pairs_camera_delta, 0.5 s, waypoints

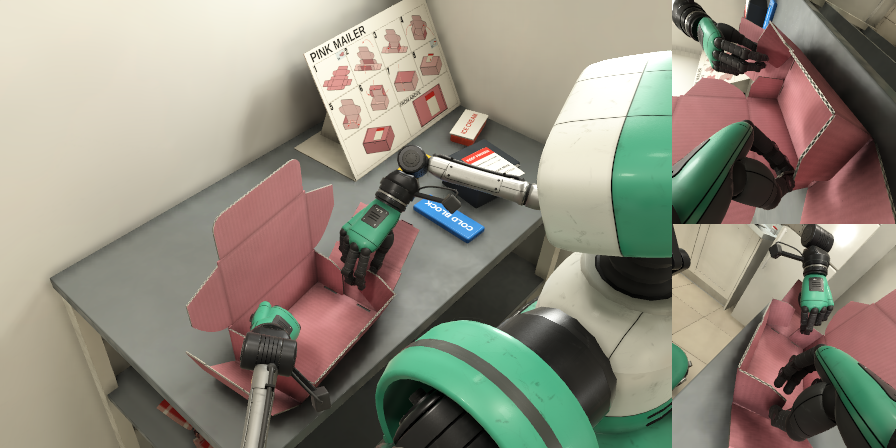R 52 94 1248, -13 81 57, -66 35 -66, 21, tips 15 29 124, 24 66 125, 6 65 125, -10 40 66, -22 39 59. L -123 206 1141, -49 43 76, -49 58 -65, 0, tips 13 -39 123, 18 -50 125, 7 -51 124, -10 -43 55, -22 -42 51. Base. Camera 983, 0 -74 -67

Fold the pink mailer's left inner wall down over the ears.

R: position x=-4 y=+7 z=+4 rotation rx=+0.6 ry=+0.4 rz=+0.1 grip=-14 thumb thumb_x=+1 thumb_y=+11 thumb_z=-2 index index_x=-1 index_y=-9 index_z=-1 middle middle_x=+0 middle_y=-7 middle_z=-1 ring ring_x=+0 ring_y=+1 ring_z=-1 little little_x=+1 little_y=+0 little_z=+0 | L: position x=-1 y=+4 z=+2 rotation rx=-0.5 ry=+0.1 rz=-0.4 thumb thumb_x=+6 thumb_y=-26 thumb_z=-12 index index_x=+1 index_y=+13 index_z=-6 middle middle_x=-2 middle_y=+11 middle_z=-5 ring ring_x=+0 ring_y=+0 ring_z=+0 little little_x=+1 little_y=+1 little_z=+0 | base forward=+0 left=+0 turn_left=+0.0
